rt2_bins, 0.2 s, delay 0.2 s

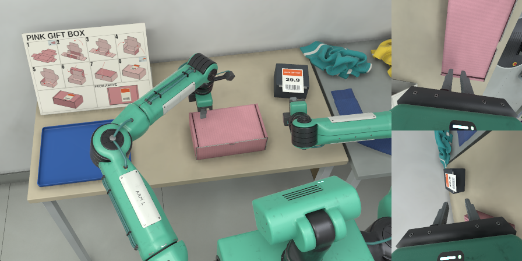R 597 -230 150, 82 -26 -51, -52 2 -85, 41. L 667 61 131, 0 0 -100, -100 8 0, 19. Base. Camera -208 282 1286, 57 -13 -81, -24 -97 -1

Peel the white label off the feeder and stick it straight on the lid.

0 154 116 114 129 128 127 160 128 128 128 128 128 128 212 128 128 128
